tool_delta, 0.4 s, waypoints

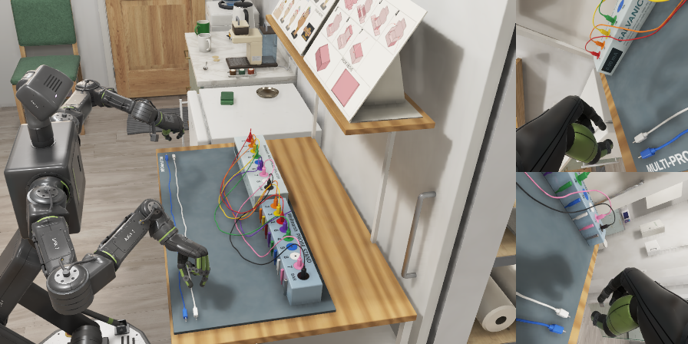R -143 1034 1060, 11 85 -51, 99 -12 2, 7, tips 15 31 124, 15 63 125, 6 44 74, -10 40 66, -21 39 59. L -306 1040 1857, -9 86 49, -95 8 -32, 8, tips 15 -31 124, 15 -63 125, 6 -44 74, -10 -40 66, -22 -39 59. Base. Camera 1148, 1 54 84, 100 -2 0

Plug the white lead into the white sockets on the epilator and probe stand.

R535487577496455474501t500499500i500500500m500500499r500501499l500500500 L541510567503453519499t500500500i500500500m500500500r500500500l500500500 B500500500
